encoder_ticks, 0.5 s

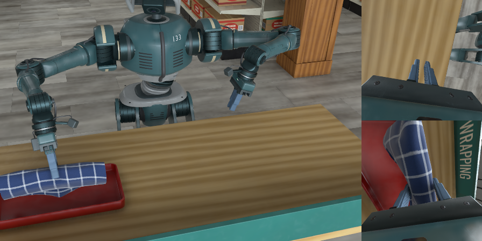R joints 87 60 -80 72 -94 67 -81, 620 -422 126, 49 11 -87, 87 3 49, 55. L joints 105 72 -96 125 -69 78 -38, 355 219 129, 0 -34 -94, -100 1 0, 14. Torso joints 358. Base. Camera 1722 -319 944, -83 21 -52, 24 97 1
3043,2728,1142,2871,982,2815,1122,55,3238,2869,959,3472,1260,2938,1614,14,358,0,0,2048

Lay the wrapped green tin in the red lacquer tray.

3043,2730,1142,2878,980,2814,1127,40,3238,2870,959,3472,1260,2938,1613,14,359,0,0,2048
